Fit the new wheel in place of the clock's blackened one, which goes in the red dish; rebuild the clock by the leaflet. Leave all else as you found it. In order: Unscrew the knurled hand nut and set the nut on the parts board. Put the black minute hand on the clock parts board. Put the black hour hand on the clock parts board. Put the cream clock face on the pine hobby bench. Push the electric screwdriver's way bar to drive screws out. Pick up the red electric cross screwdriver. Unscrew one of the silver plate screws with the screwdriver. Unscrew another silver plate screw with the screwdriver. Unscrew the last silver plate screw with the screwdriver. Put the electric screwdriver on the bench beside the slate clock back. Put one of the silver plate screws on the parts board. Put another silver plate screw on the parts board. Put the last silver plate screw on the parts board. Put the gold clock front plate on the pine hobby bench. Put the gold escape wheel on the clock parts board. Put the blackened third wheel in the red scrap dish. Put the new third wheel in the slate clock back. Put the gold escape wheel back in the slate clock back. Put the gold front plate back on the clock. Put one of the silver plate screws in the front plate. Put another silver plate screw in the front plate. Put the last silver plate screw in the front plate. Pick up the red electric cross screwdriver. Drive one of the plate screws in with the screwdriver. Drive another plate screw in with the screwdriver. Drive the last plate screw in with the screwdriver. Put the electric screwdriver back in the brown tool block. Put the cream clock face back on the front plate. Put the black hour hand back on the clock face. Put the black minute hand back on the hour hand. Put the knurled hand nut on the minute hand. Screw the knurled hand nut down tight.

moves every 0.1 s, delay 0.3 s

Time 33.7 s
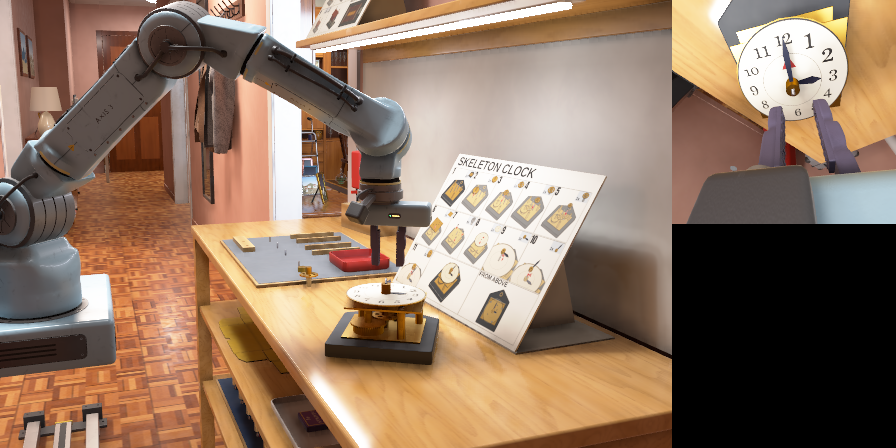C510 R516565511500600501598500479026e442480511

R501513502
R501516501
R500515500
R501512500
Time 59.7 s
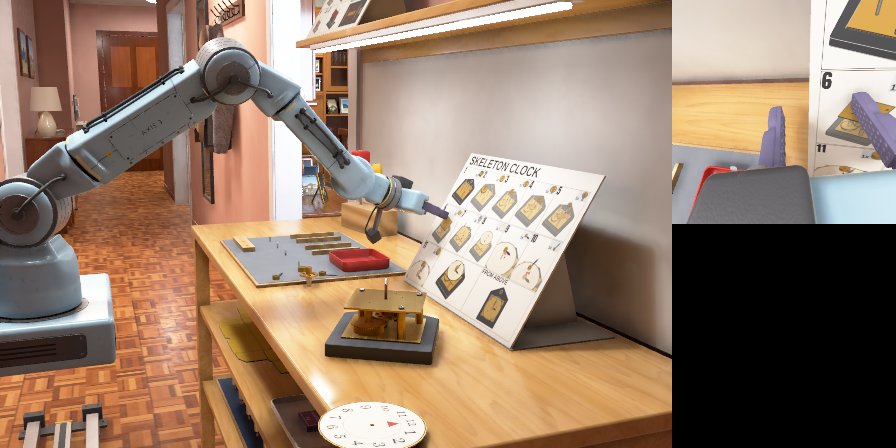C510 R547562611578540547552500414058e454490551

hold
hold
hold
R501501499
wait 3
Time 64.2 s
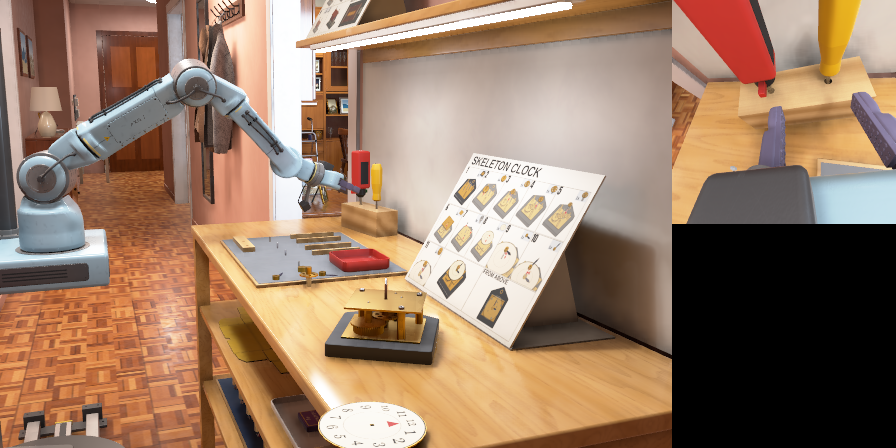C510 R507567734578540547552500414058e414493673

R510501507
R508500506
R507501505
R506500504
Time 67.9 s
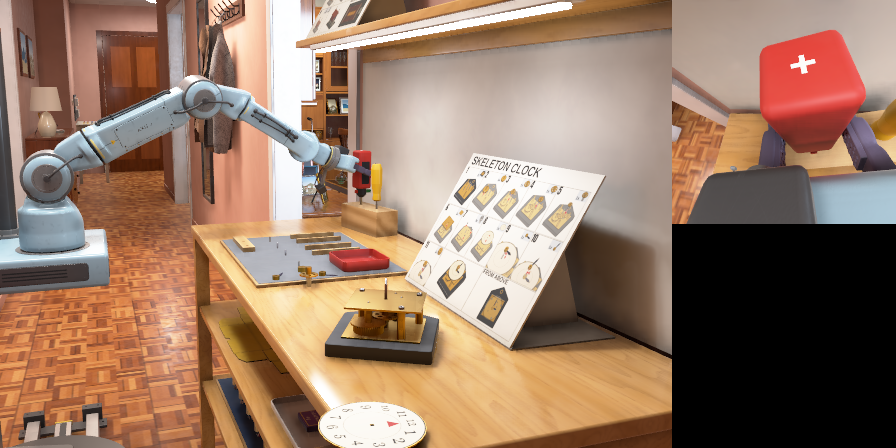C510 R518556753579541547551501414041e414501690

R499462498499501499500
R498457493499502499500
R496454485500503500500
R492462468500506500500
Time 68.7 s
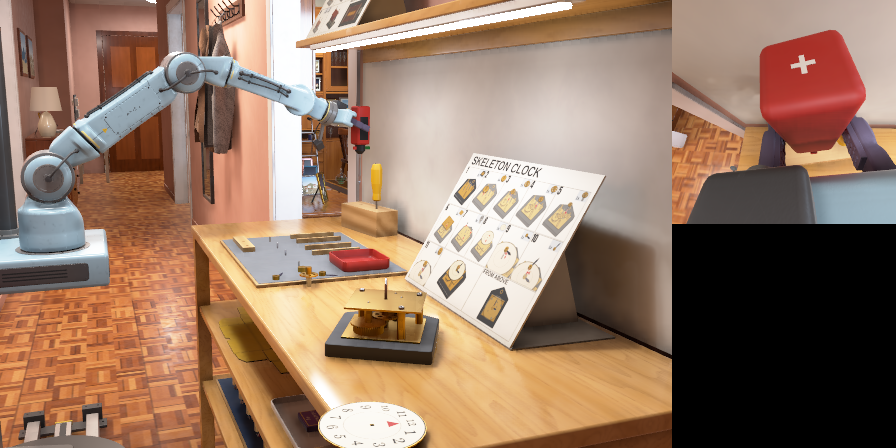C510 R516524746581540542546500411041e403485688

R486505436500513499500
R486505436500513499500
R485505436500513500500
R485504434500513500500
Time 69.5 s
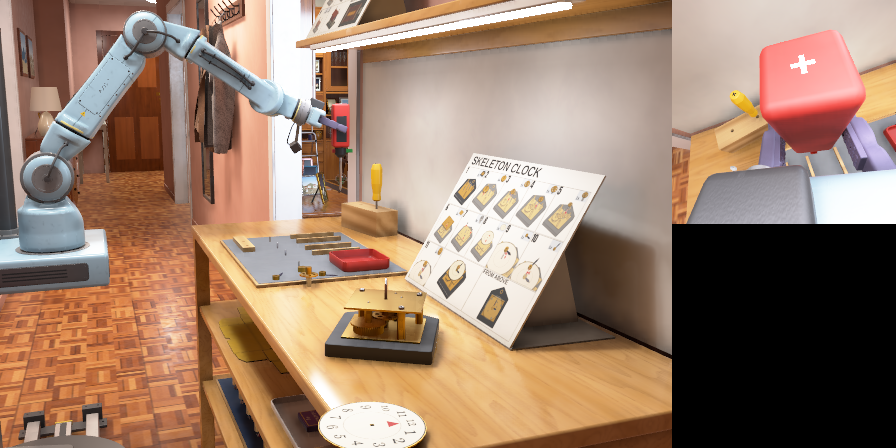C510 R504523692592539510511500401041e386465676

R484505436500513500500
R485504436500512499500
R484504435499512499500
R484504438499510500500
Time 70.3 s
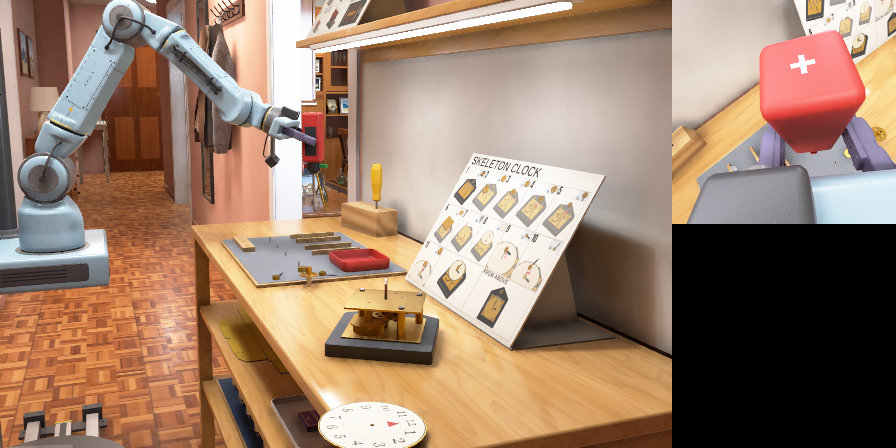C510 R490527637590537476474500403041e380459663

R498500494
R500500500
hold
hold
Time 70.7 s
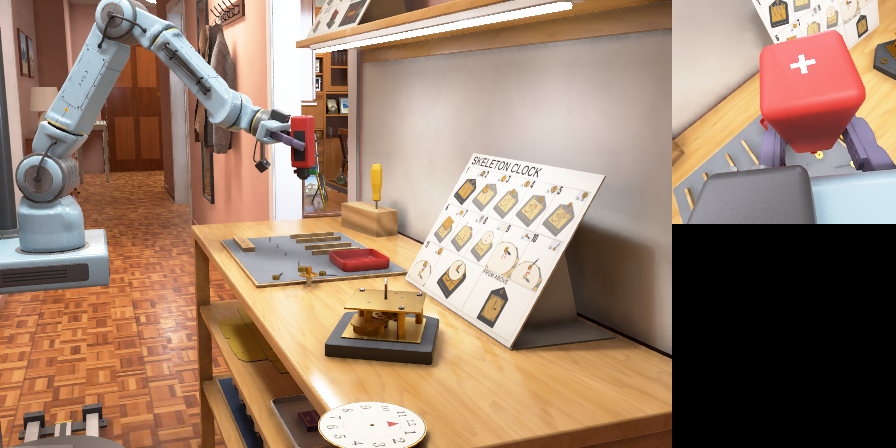C510 R486528622589537472470500405041e380459655

hold
hold
R500499501
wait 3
B500498500
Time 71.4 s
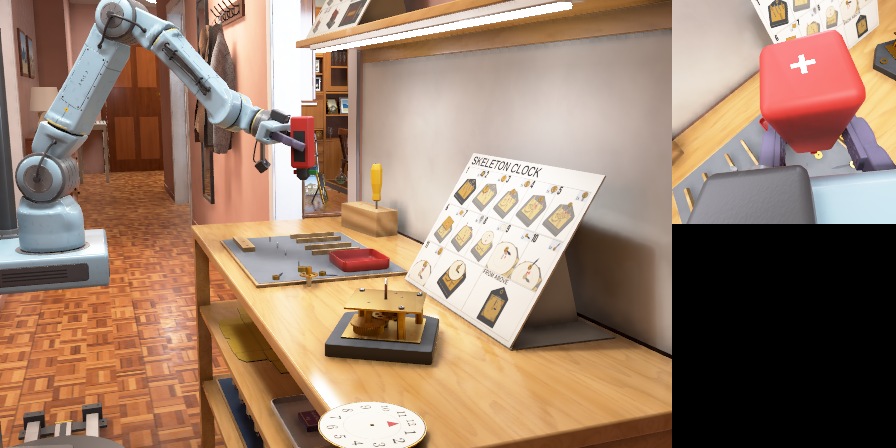C510 R486528622589537472470500405041e380459655

B500492500
B500484500
B500476500
B500469500
B499462500
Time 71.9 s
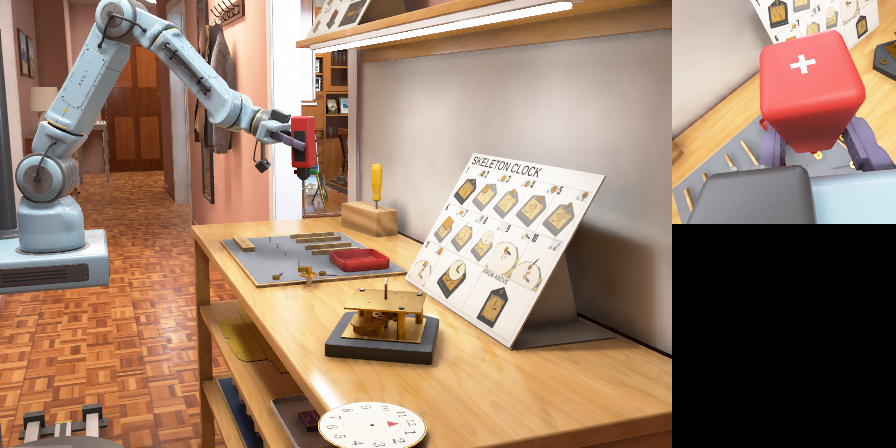C510 R487528621589537472470500405041e380459654

B499455500
B500449500
B500444500
B500440500
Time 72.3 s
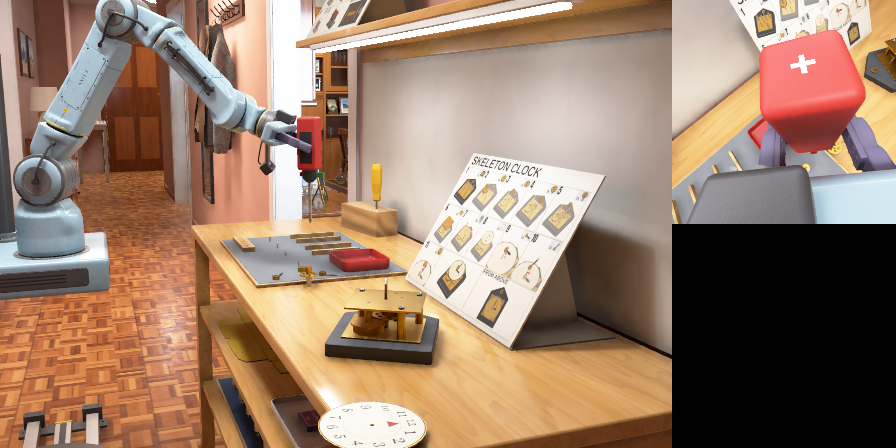C510 R491528609589537472470500405041e384459642

B500437500
B500433499
B500432499
B500431500
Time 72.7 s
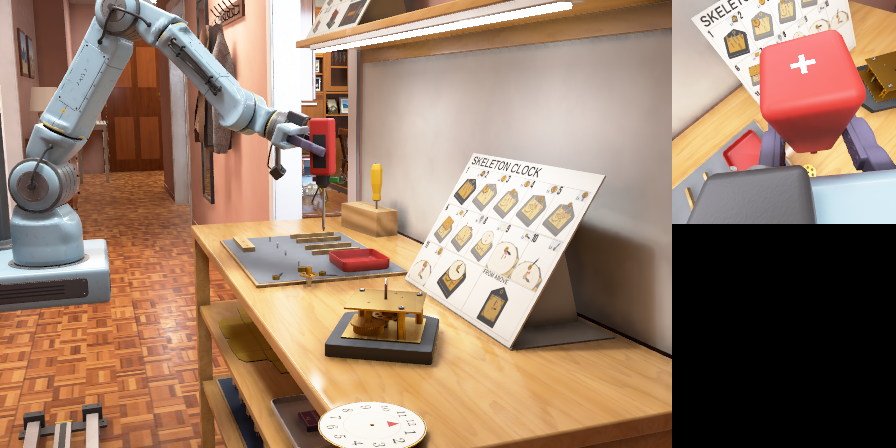C510 R499528586589537472470500405041e392459619

B500431500
B500433500
B500436500
B500439500
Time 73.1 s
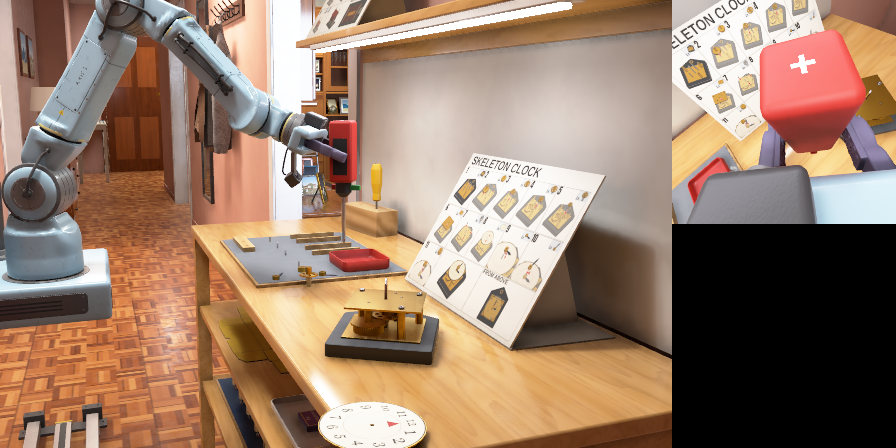C510 R508528558589537472470500405041e402459591

B500443500
B500447500
B500453500
B500459500
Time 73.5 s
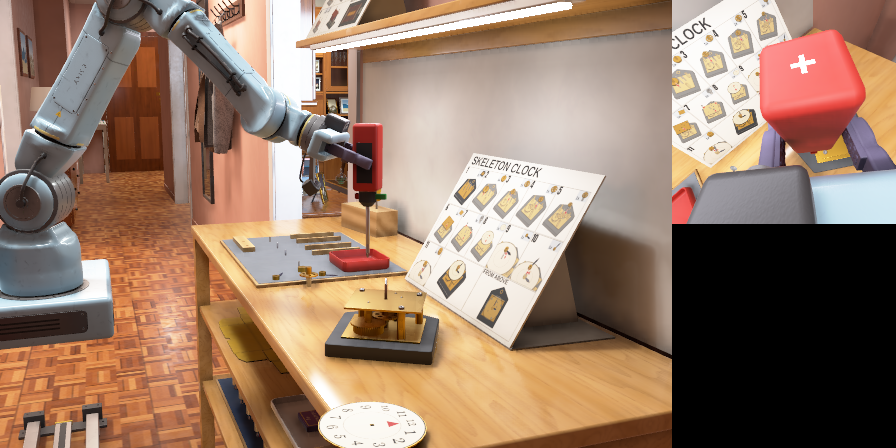C510 R518528531588537472470500405041e411459564

B500466500
B500474500
B500482500
B500490500
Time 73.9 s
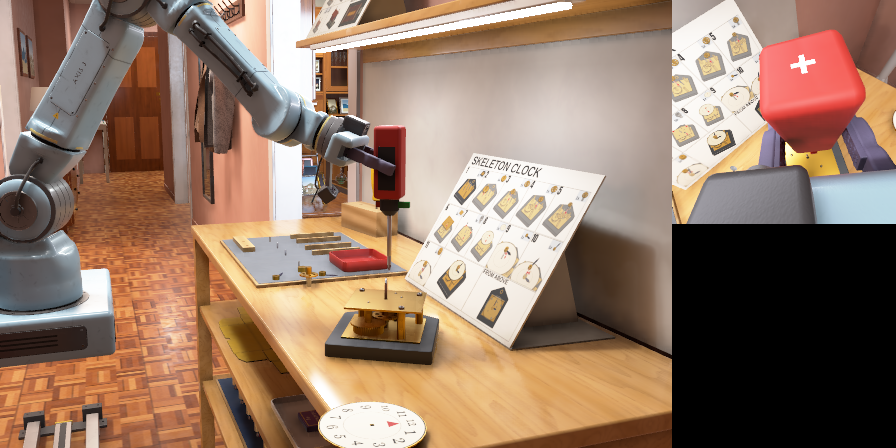C510 R525528511588537472470500405041e418459544

hold
hold
R500507501
R501515501500500501500
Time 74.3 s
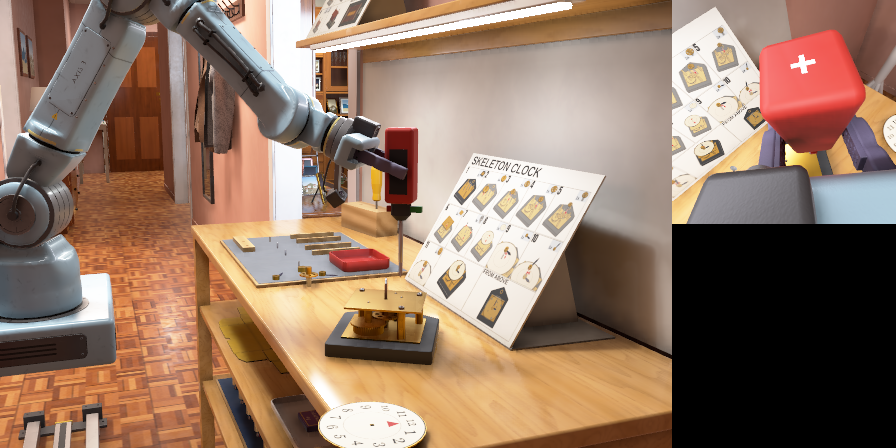C510 R527528503589537472470500405041e421459536

R502519501
R501518501
R501515500
R500511500
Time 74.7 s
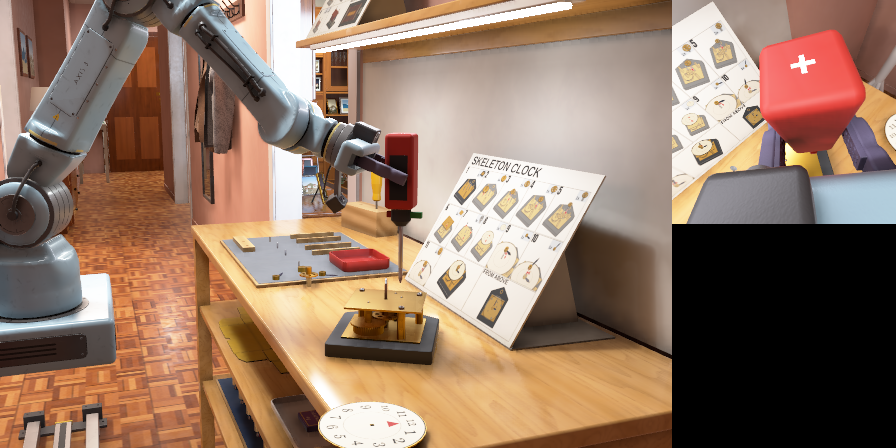C510 R528532503588538472470500405041e423460536

R500506500500500501500
R500501500
hold
hold
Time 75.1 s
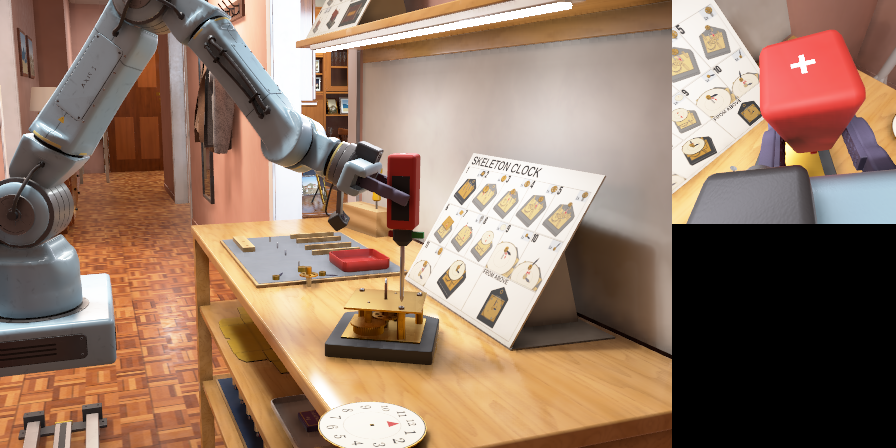C510 R528538503588538472470500405041e427462536

hold
R500502500
R500504499
R500506499
R500505500
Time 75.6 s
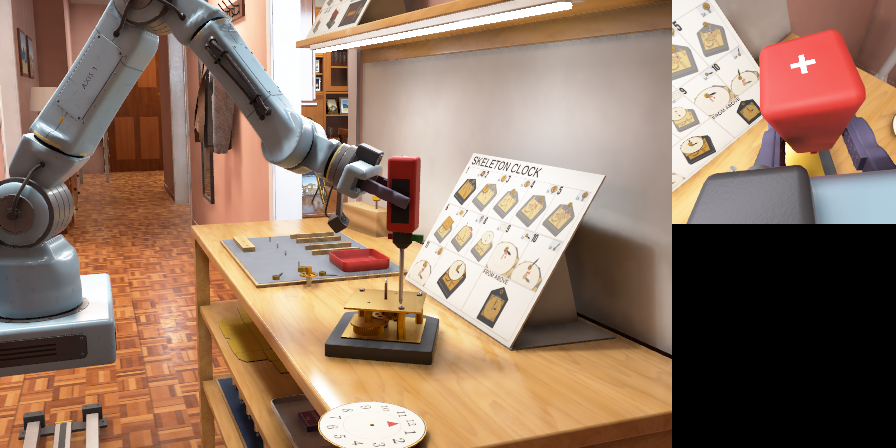C510 R528539503588539473470500405041e427463536

hold
hold
hold
hold
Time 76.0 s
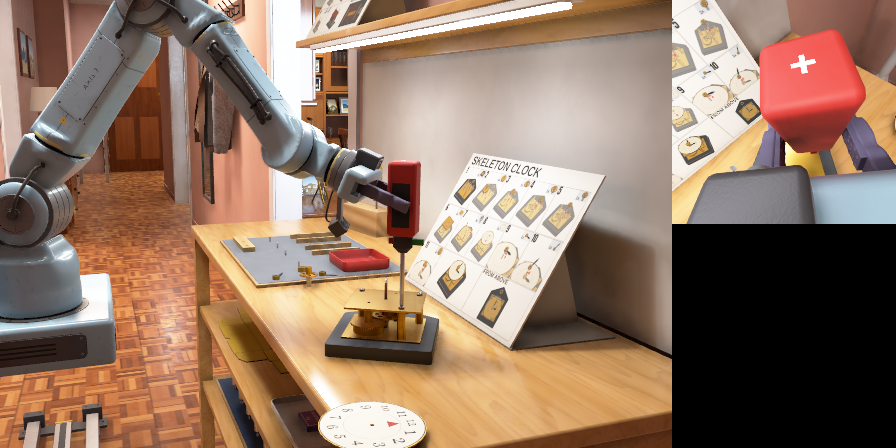C510 R528540503588538473470500404041e428463536

R500504499
hold
hold
hold
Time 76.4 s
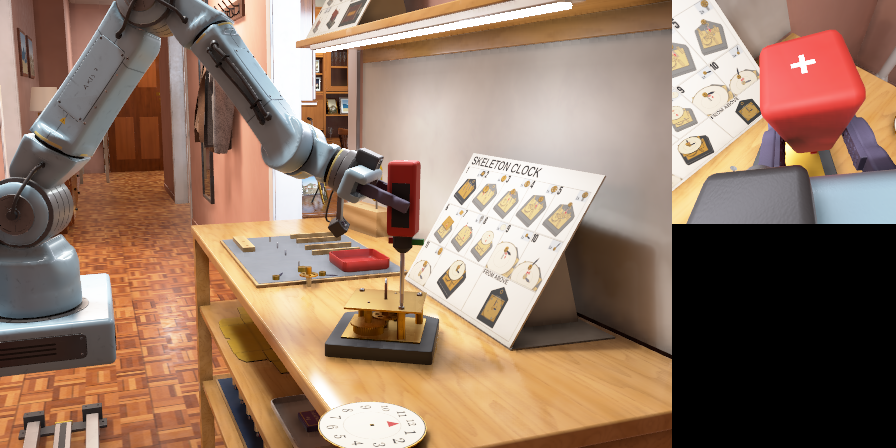C510 R528540503588538472470500405041e428463536

hold
hold
hold
hold
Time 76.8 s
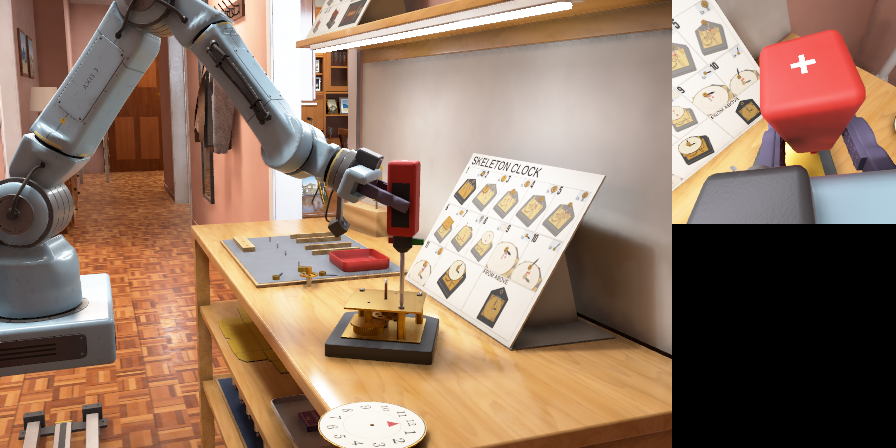C510 R528540503588538473470500404041e428463536

hold
hold
hold
hold
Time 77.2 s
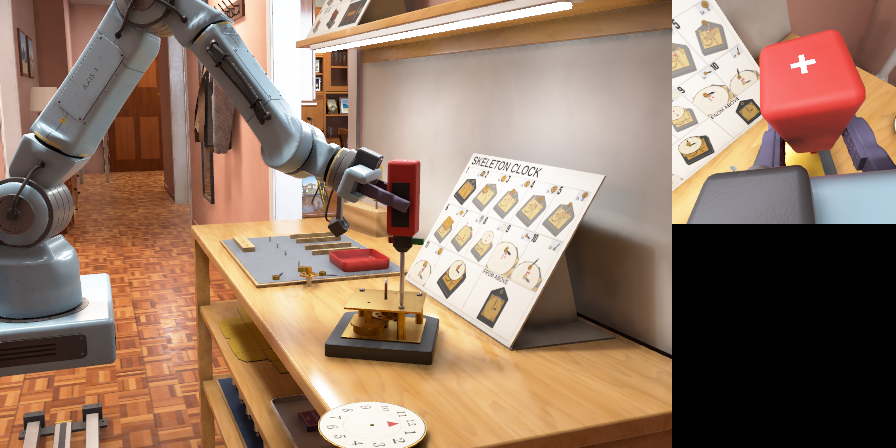C510 R528540503588538473470500404041e428463536

R500505499
hold
R500504499
hold
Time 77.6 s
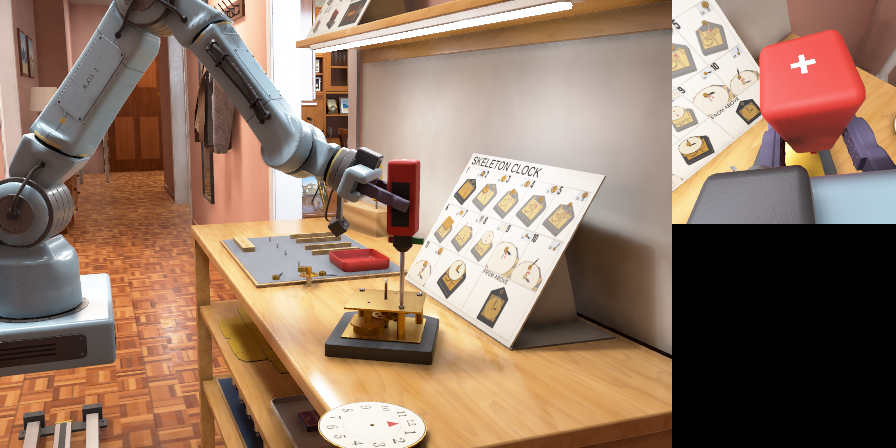C510 R528540503588538473470500404041e428463536

hold
hold
hold
hold
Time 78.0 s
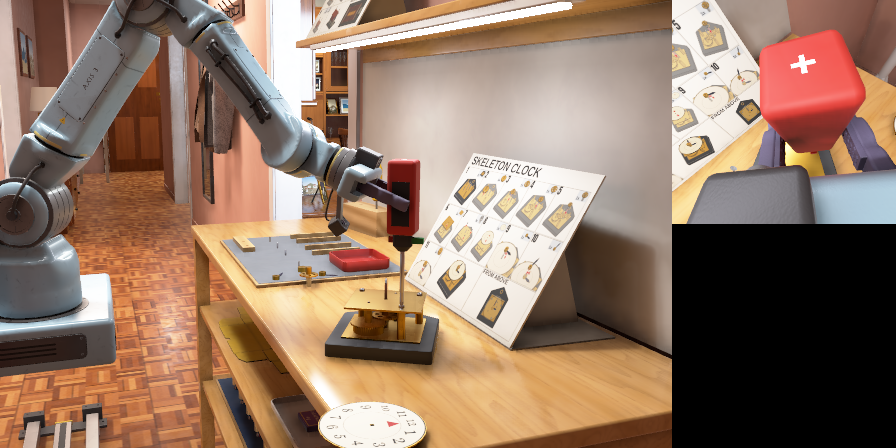C510 R528540503588538473470500404041e428463536

hold
hold
hold
hold
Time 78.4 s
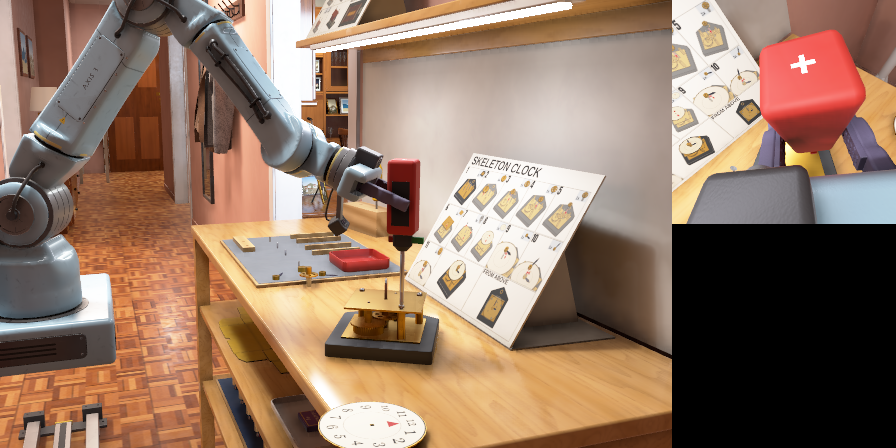C510 R528540503588538473470500404041e428463536

hold
hold
R500505499
hold
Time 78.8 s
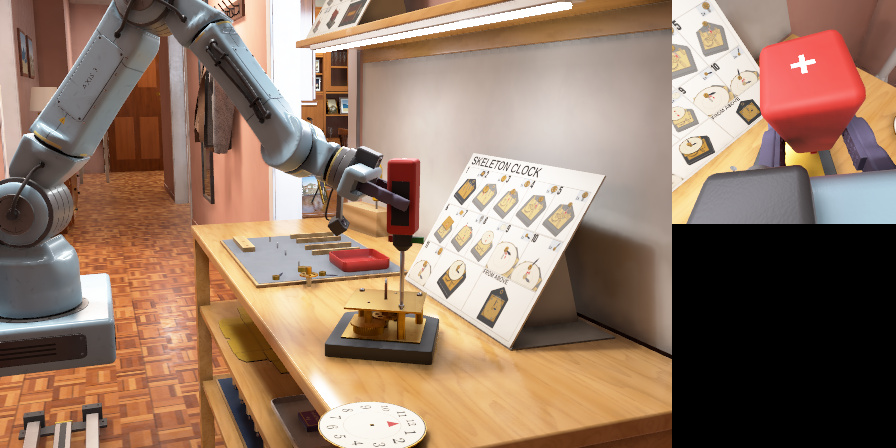C510 R528540503588538473470500404041e428463536

hold
hold
hold
hold
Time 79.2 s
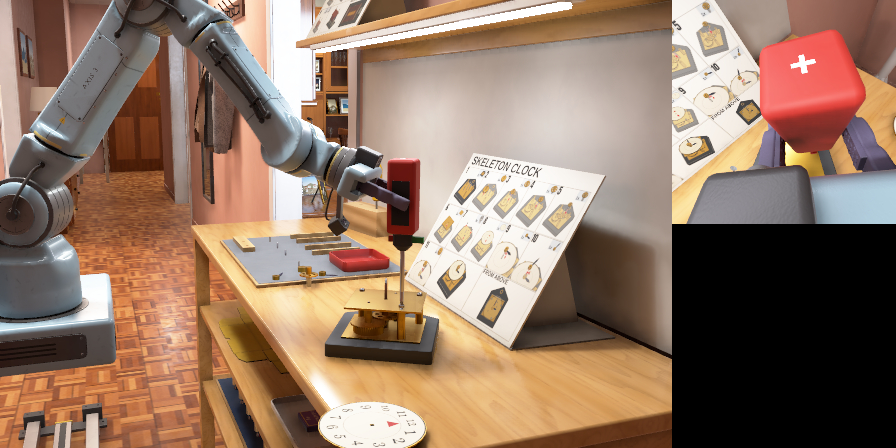C510 R528540503588538473470500404041e428463536

hold
hold
hold
R500497500
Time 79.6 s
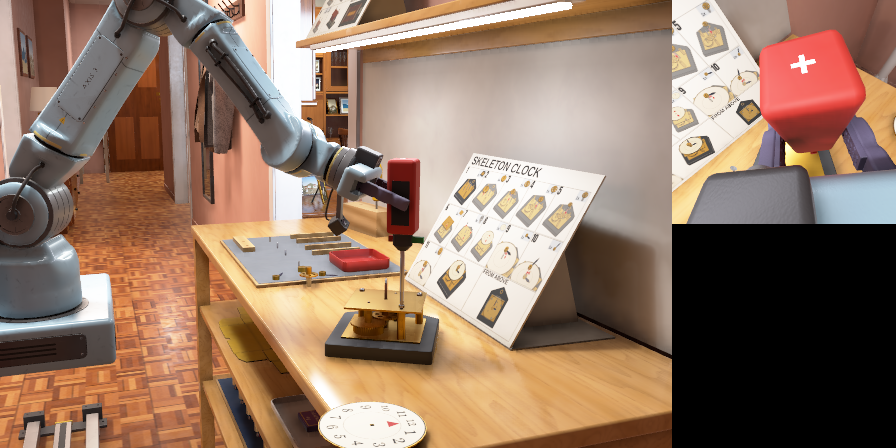C510 R528540503588538473470500404041e428463536

R501489501
R504485507500500500500
R507489516
R514495528
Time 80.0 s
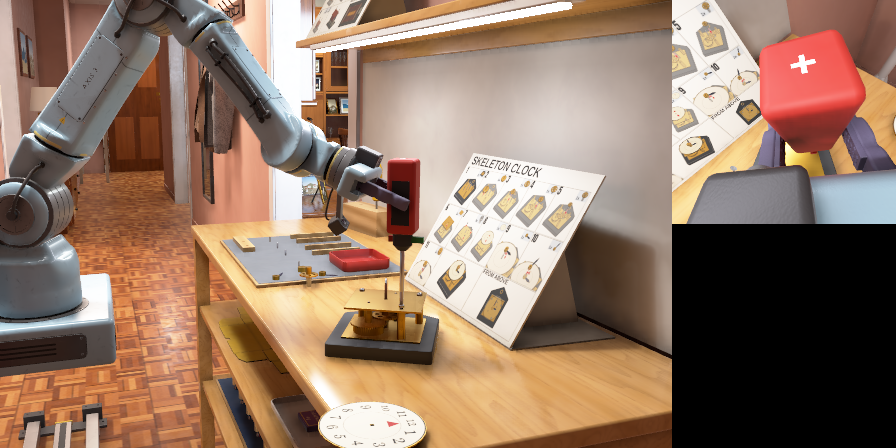C510 R528539503588539473470500405041e427463536

R517498536
R515501534
R512503525
R507507513
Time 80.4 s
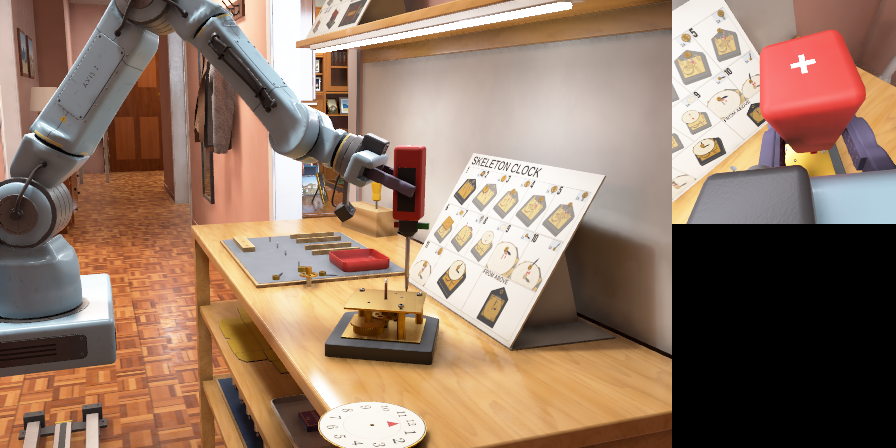C510 R532535510588539473470500405041e427463541

R502510504
R499508500
hold
hold
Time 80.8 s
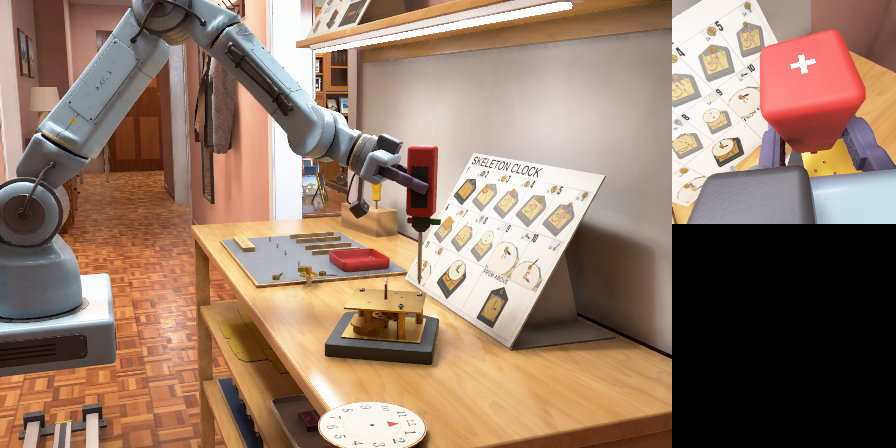C510 R537537521588539472470500405041e430466550

hold
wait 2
R501502499
R501504499
R501506500
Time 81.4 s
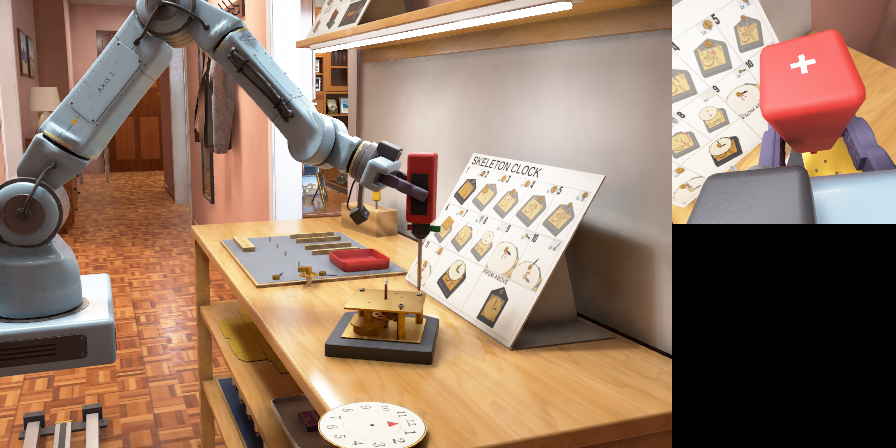C510 R537539521588539472470500405041e431466550

R500505500
hold
R500504500
hold
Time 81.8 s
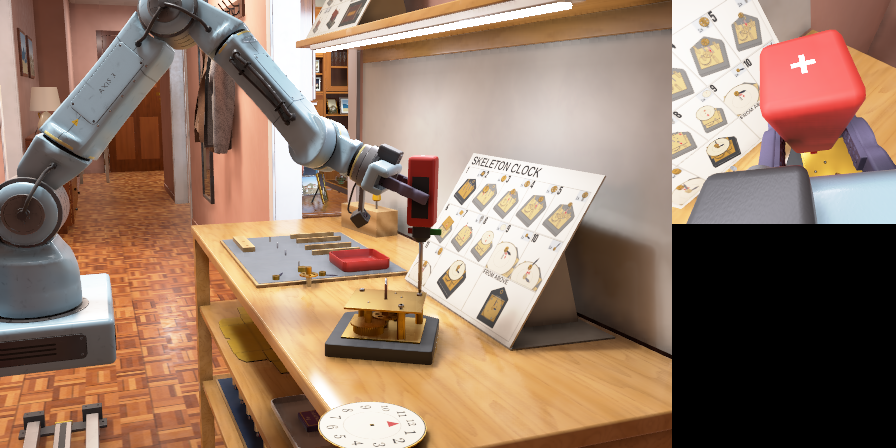C510 R537540520588539472470499405041e432467549

hold
hold
hold
R501505500
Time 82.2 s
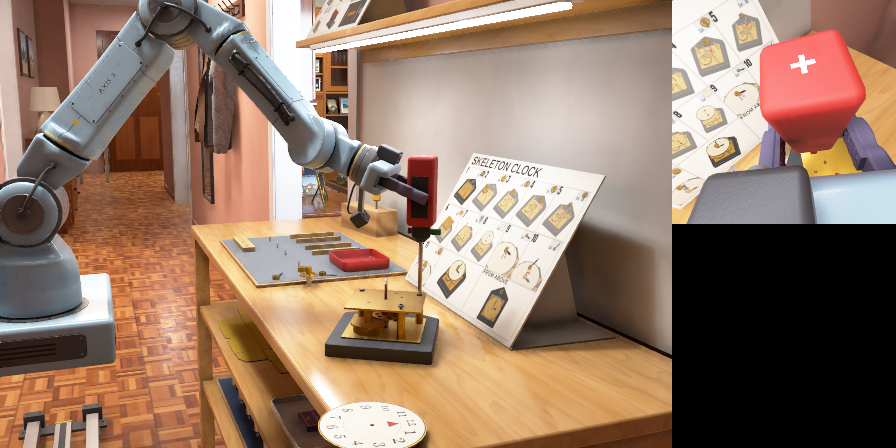C510 R537540520588538472470499405041e432467550

hold
hold
hold
R501504500
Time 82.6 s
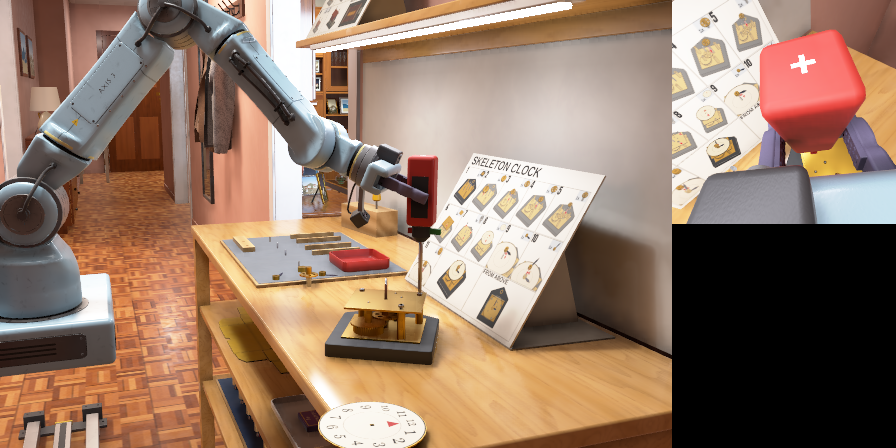C510 R537540520588538472470499405041e432467550

hold
hold
hold
hold
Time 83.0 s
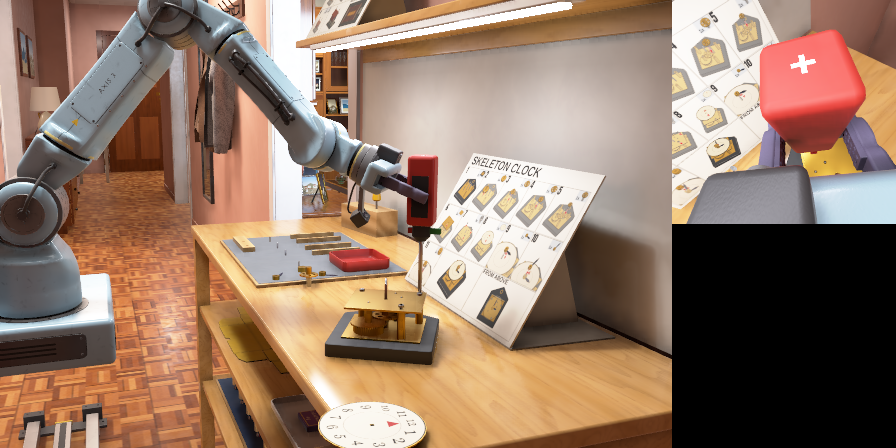C510 R537540521588539472470499405041e432467550

hold
hold
hold
hold
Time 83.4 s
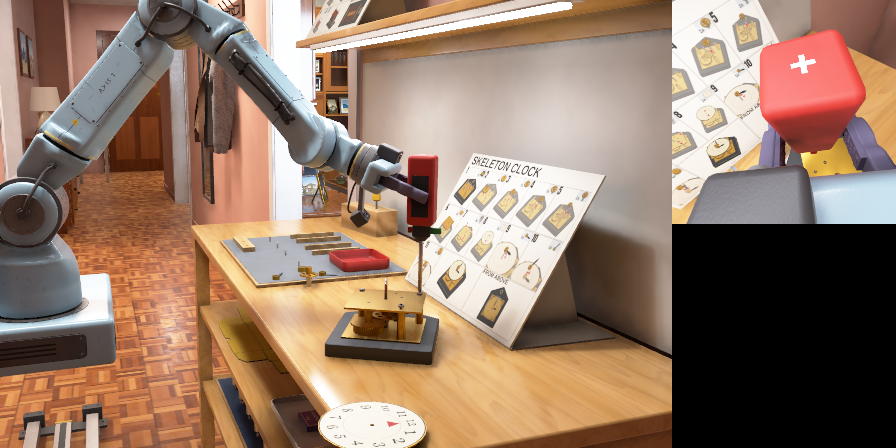C510 R537540521588538472470499405041e432467550

hold
hold
hold
hold
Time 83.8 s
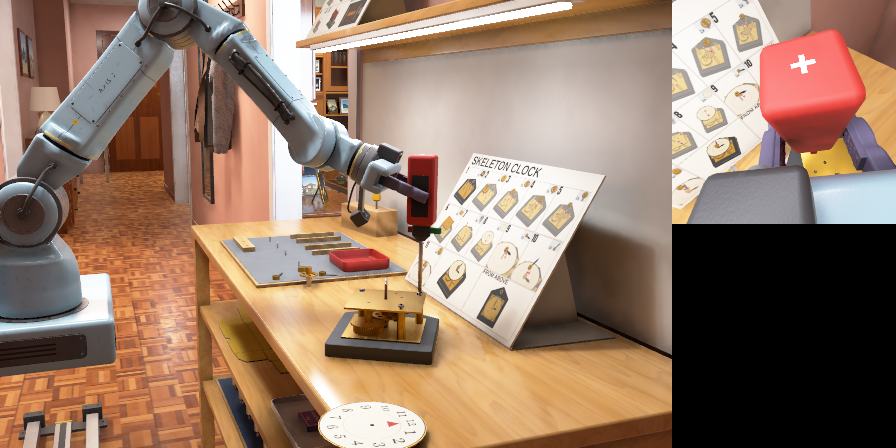C510 R537540521588538472470499405041e432467550

hold
R501505500
hold
hold
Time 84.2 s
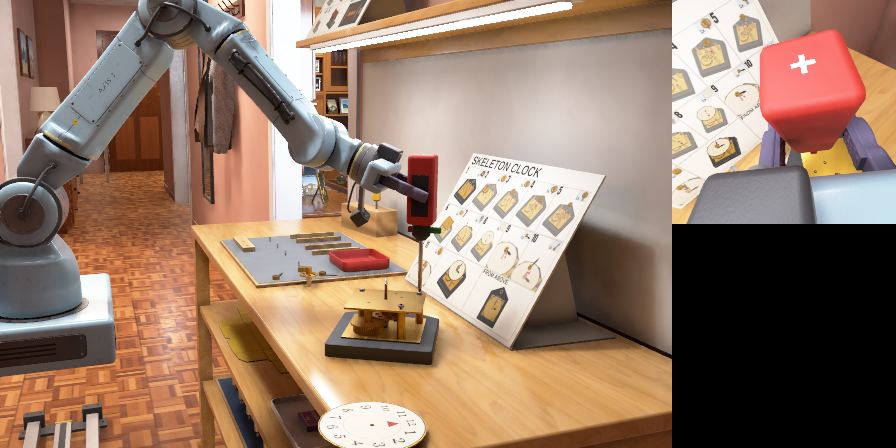C510 R537540521588538472470499405041e432467550

R500505500
hold
R501505499
hold
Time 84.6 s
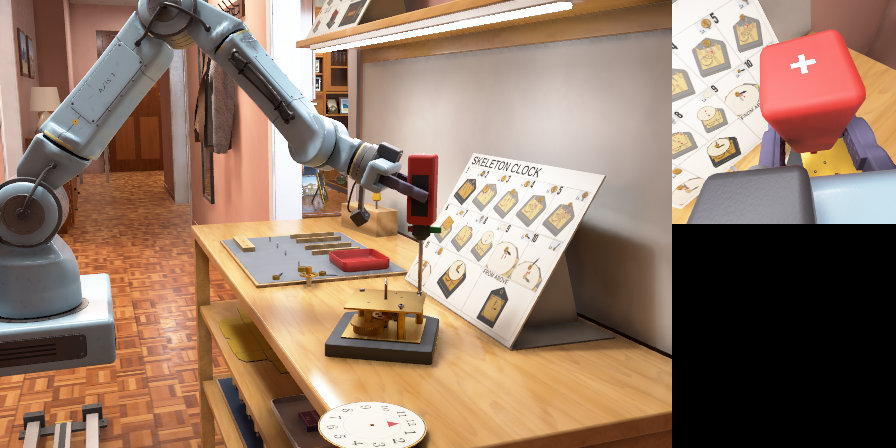C510 R537539521588538472470499405041e432467550

R501505500
R500504500
hold
hold
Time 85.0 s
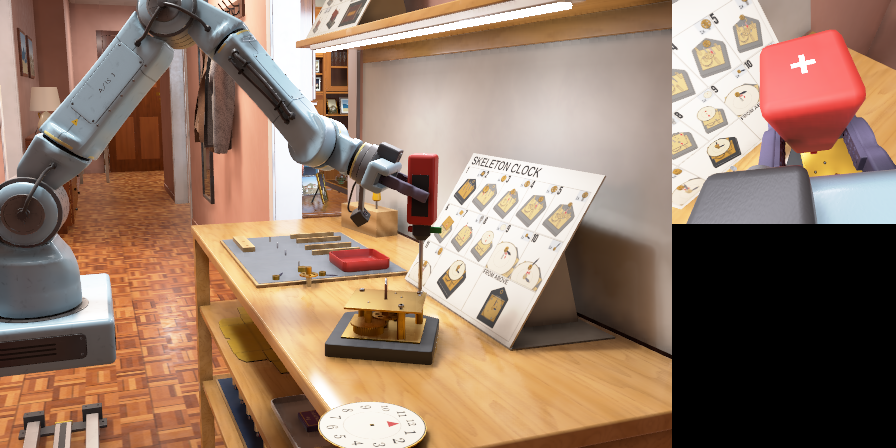C510 R537539520588538472470499405041e432467550

hold
hold
hold
hold
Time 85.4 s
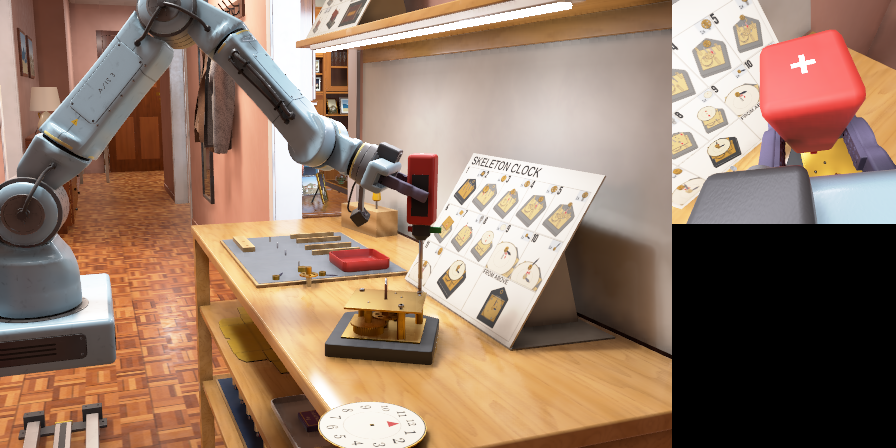C510 R537539520588538472470499405041e432467550

hold
hold
R500496500
R498488501
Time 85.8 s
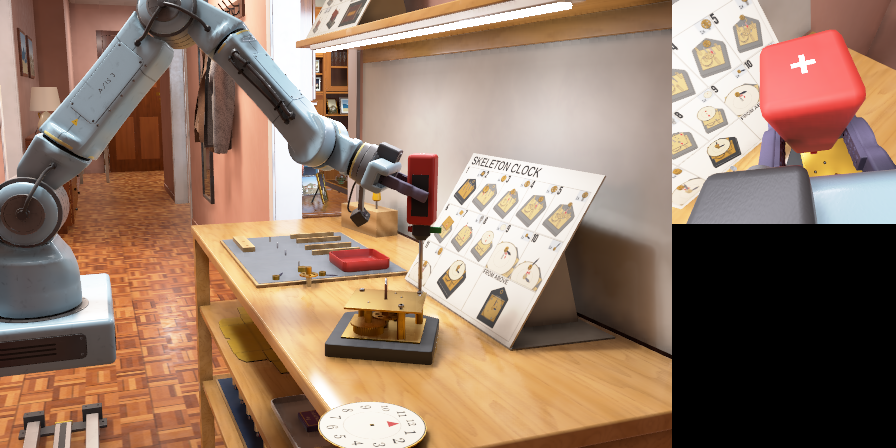C510 R537539520588538472470499405041e432467550

R489485503
R478489506
R466495510
R457498512
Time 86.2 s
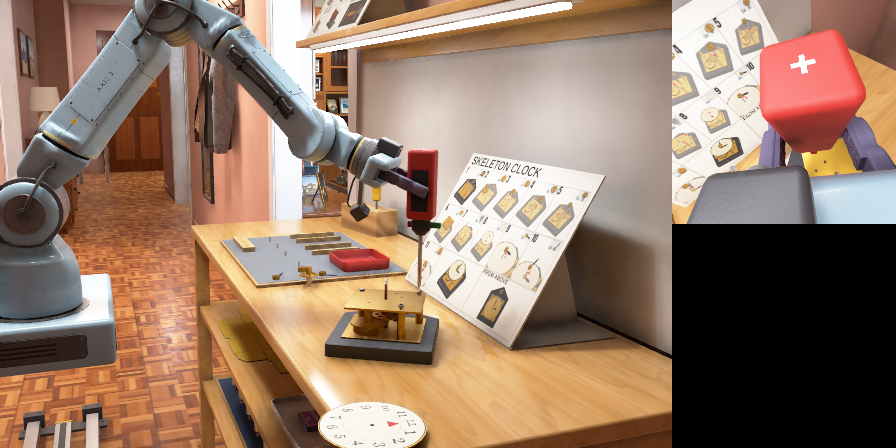C510 R536536521588539472470500405041e430466550

R459500511
R469503508
R483509505
R493512502
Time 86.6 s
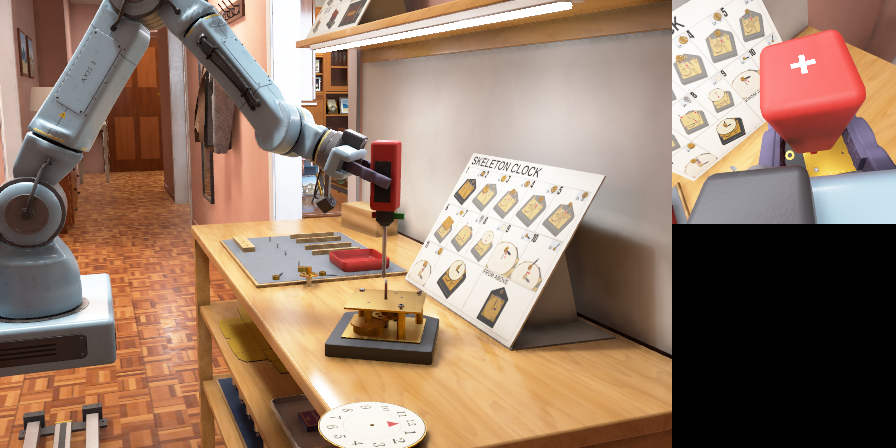C510 R521535525588539472470500405041e420459551

R500509501
hold
hold
R500502499
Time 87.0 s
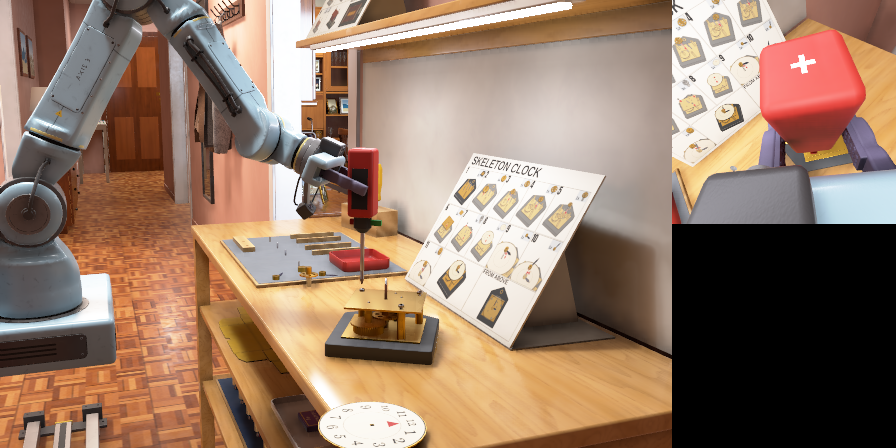C510 R514538527588539472470500405041e416457551

R500505499
R500506499
R500505500
R500505500
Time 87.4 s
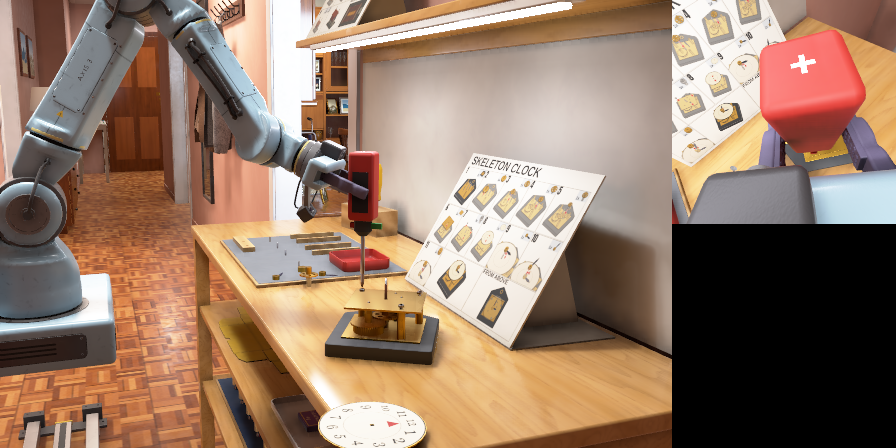C510 R515539527588539472470500405041e417458551

hold
hold
hold
hold
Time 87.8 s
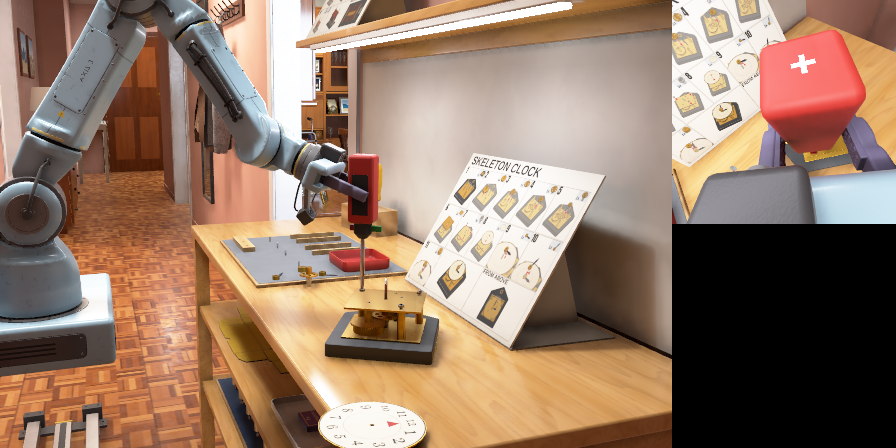C510 R514540527588538472470499405041e418458552

R501505499
R501504499
hold
hold
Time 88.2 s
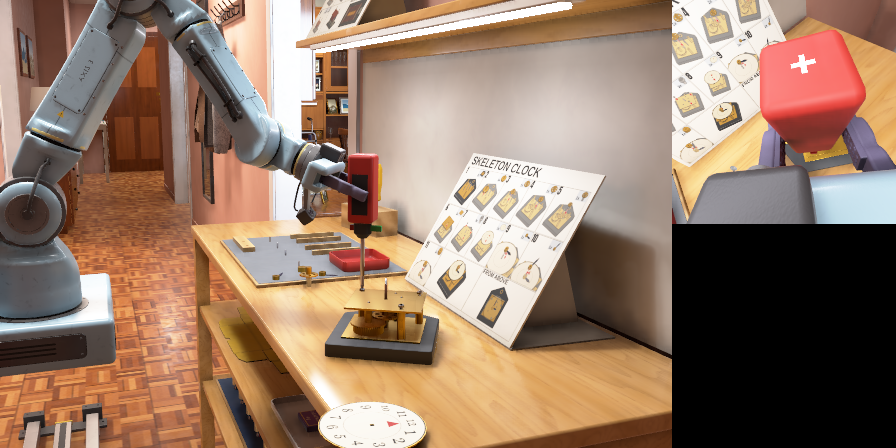C510 R514540527588538472470499405041e418458552

R500504499
hold
R501504499
R501504499
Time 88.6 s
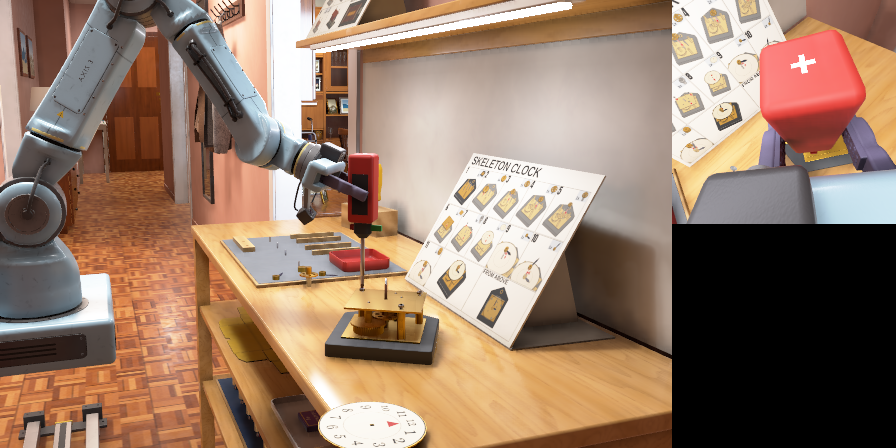C510 R514540527588538472470500405041e418458551

hold
hold
hold
hold
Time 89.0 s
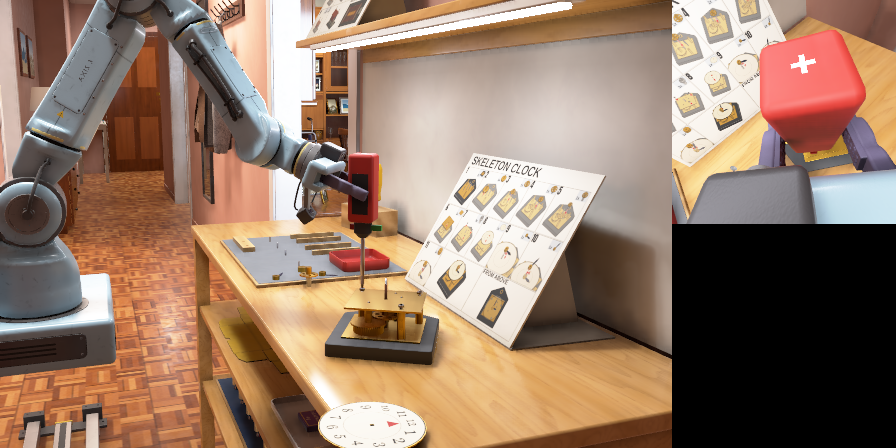C510 R514540527588539472470500405041e417458551

R500504499
hold
hold
R501504499
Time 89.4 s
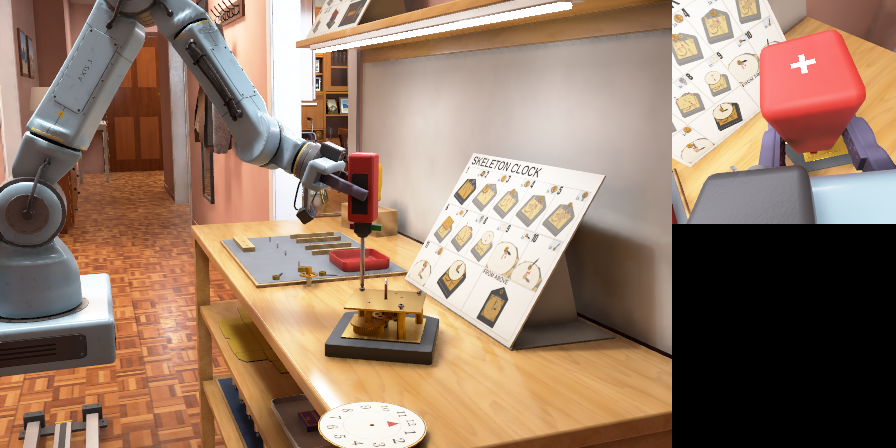C510 R514540527588538473470500405041e417458551

hold
hold
hold
R500504499
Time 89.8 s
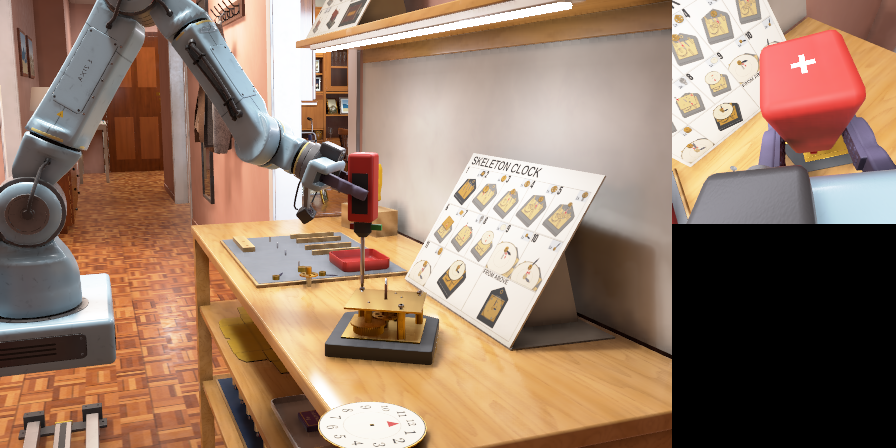C510 R514539527588539473470500405041e417458551

hold
hold
R501504499
hold
